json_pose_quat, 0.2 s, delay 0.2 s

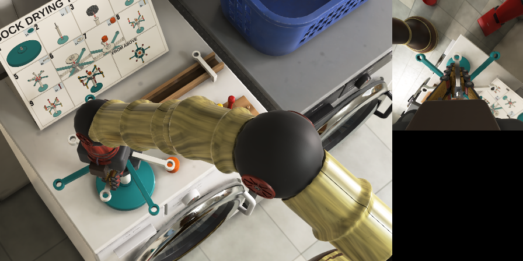R 628 67 241, -1 0 -100, 91 42 0, 11. Base. Camera 253 343 1496, 22 -35 -91, -78 -62 5
{"arm": {"position": [0.628, 0.067, 0.241], "rotation": [0.002, -0.537, -0.844, 0.001], "gripper": 0.011}, "base": [0.000, 0.000, 0.000]}

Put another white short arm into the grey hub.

{"arm": {"position": [0.630, 0.068, 0.242], "rotation": [0.003, -0.551, -0.835, 0.002], "gripper": 0.000}}
